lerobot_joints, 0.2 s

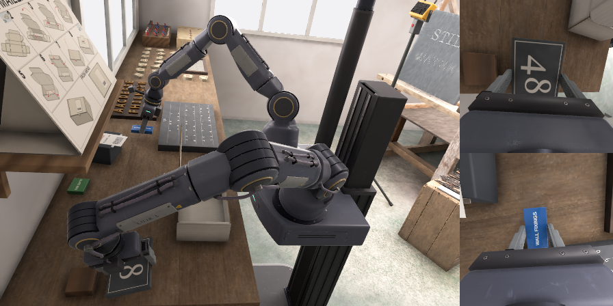R joints 13 43 -13 84 -9 30 -13, 571 -389 907, 27 -2 -96, -6 -100 0, 44. L joints 28 54 16 62 -15 80 -96, 526 328 924, -25 -36 -90, -96 -3 28, 100. Torso joints 575. Base. Camera 428 881 1584, -16 -84 -52, -99 11 12
{"right_j1.pos": 12.8, "right_j2.pos": 43.5, "right_j3.pos": -13.0, "right_j4.pos": 84.2, "right_j5.pos": -8.8, "right_j6.pos": 30.4, "right_j7.pos": -13.3, "right_grip.pos": 40, "left_j1.pos": 28.2, "left_j2.pos": 53.9, "left_j3.pos": 15.6, "left_j4.pos": 61.8, "left_j5.pos": -15.4, "left_j6.pos": 80.2, "left_j7.pos": -95.7, "left_grip.pos": 91, "t1.pos": 574.8, "forward.pos": 0.0, "left.pos": 0.0, "turn_left.pos": 0.0}

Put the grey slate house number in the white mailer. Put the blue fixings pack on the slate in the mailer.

{"right_j1.pos": 14.9, "right_j2.pos": 39.7, "right_j3.pos": -8.8, "right_j4.pos": 90.2, "right_j5.pos": -10.4, "right_j6.pos": 28.9, "right_j7.pos": -21.2, "right_grip.pos": 39, "left_j1.pos": 31.2, "left_j2.pos": 48.7, "left_j3.pos": 15.5, "left_j4.pos": 72.1, "left_j5.pos": -14.0, "left_j6.pos": 81.0, "left_j7.pos": -95.7, "left_grip.pos": 81, "t1.pos": 575.1, "forward.pos": 0.1, "left.pos": 0.0, "turn_left.pos": 0.0}
